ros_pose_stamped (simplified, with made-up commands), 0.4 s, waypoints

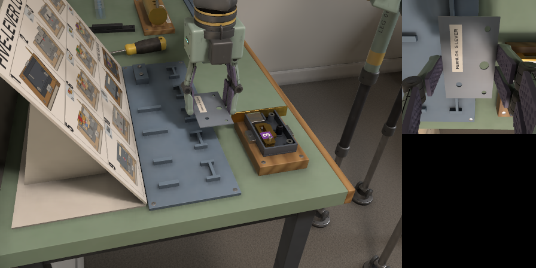R 795 1 72, 1 -1 -100, -95 31 -1, 58. Camera 1123 472 467, -43 -65 -63, -85 53 3
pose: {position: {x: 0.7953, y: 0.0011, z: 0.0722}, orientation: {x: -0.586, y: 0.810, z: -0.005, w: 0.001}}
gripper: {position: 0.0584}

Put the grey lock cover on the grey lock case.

pose: {position: {x: 0.7275, y: 0.0739, z: 0.0735}, orientation: {x: -0.586, y: 0.810, z: 0.001, w: -0.002}}
gripper: {position: 0.0486}
